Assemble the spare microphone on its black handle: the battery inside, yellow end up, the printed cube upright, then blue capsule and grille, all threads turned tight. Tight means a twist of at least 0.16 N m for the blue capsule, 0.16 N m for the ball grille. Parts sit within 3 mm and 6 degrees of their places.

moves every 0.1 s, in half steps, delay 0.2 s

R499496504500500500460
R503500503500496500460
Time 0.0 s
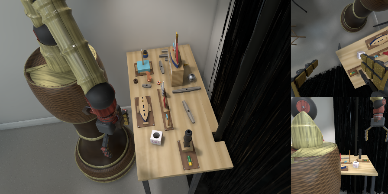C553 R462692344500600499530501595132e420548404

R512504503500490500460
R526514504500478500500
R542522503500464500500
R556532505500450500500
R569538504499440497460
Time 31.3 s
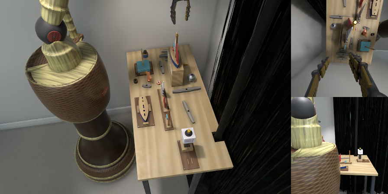C553 R535687528500600500403500477064e456562485

R410548544500490500500
R414556539502490501500
R414564533502490501500
R414570526502492501500
R418572523502492501500
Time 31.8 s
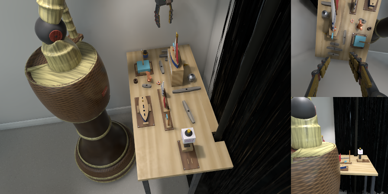C553 R513701540501600500405500469064e449562493

R419576520500492500500
R421578521500492500500
R426582518502492501500
R437588514502494501500
R451596509502496501500
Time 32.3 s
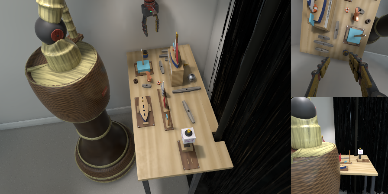C553 R493721546500600500408500462064e446569502

R461598506500496500500
R473592504
R482578502
R490556498503498499500
R493534495
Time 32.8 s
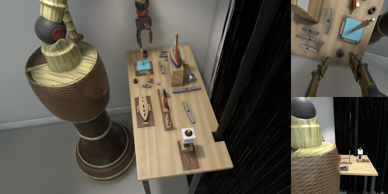C553 R485745549500600499409500459064e449584512

R496514499
hold
hold
hold
hold
R497506501
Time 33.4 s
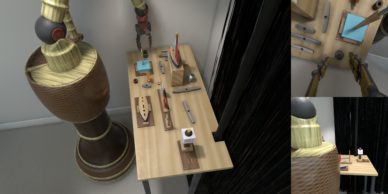C553 R484750548500600500409500458064e451588513

R496522505
R494546509
R494564509
R496568505
R496560499
R497538497
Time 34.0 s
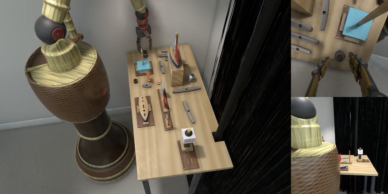C553 R484761550500600500409500458064e453599518

R497518497
R496504499
hold
hold
hold
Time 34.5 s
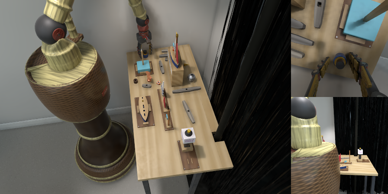C553 R483769550500600500409500458064e455604519

R498496499500500500460
R498496499500500500460
R498496499500500500460
hold
R497496497500500500460
R497496497500500500460
R498496499500500500460
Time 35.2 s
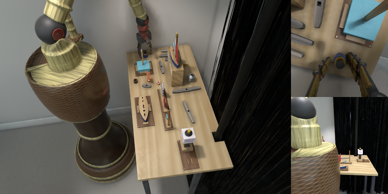C553 R484769550500600500409500458053e455604519

R498496499500500500460
hold
hold
hold
hold
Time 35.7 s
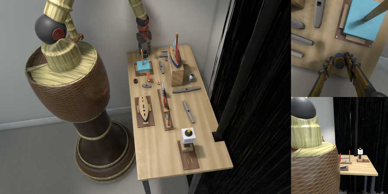C553 R484769550500600500409500459039e455604519

R498492499
R498484499
R498464499501502498500
R496440499500504500500
R496416499500506500500
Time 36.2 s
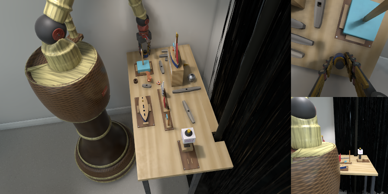C553 R484767550500600500409500459039e454601518

R499396497500508500500
R502386490500510500500
R506382479499512502500
R509386465499512502500
R516388455497512501500
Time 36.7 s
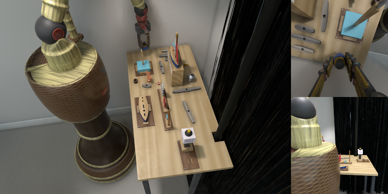C553 R484747549501600501407501464039e449585513

R518400438497512501500
R522414427497512501500
R523438414499512502500
R529460404500510500500
R532478392498512499500
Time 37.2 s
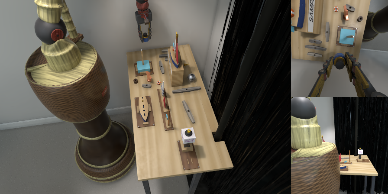C553 R488720535500600501403500475039e443563494

R534488387498512499500
R533494382498512499500
R532498381498512499500
R533496382498512499500
R533496382498512499500
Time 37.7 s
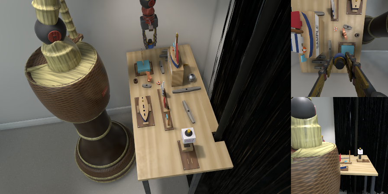C553 R496717510500600501401500483039e446559481

R536496381498512499500
R534496380498512499500
R535496383496512499500
R535496383496512499500
R535496383498510499500
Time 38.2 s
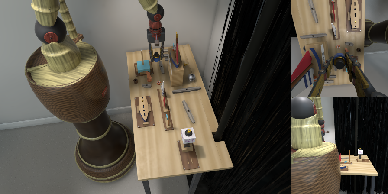C553 R505716478499600501400500495039e452558462

R534496380498512499500
R534496380498512499500
R533498382498512499500
R535498383498512499500
R533500382498512499500
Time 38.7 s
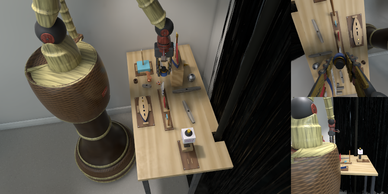C553 R514716448500600501400500505039e456560446

R536498381496512499500
R534498380496512499500
R534498380498512499500
R534500380498512499500
R536498381498512499500
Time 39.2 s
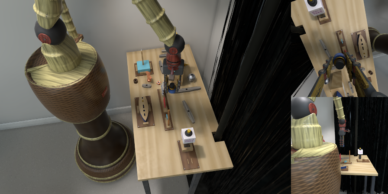C553 R523717419500600500401499515039e461565431

R533498382498510499500
R533498382499510497500
R533500382499512497500
R532506392498512499500
R528514408498510499500
